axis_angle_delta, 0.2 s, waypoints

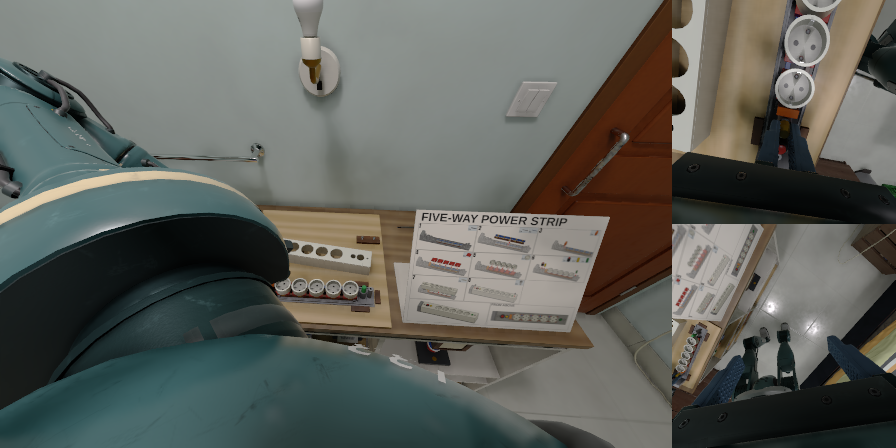R 367 -196 437, 0 0 -100, 0 -100 0, 110. L 159 431 63, 1 0 -100, -73 -69 0, 12. Base. Head 47 45. Camera 85 60 602, 48 52 -70, 73 -68 0

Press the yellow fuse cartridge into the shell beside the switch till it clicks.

right position: 0.0 0.0 0.0
left position: 0.0 0.0 -0.2; gripper: 0.0
base: 0.0 0.0 0.0
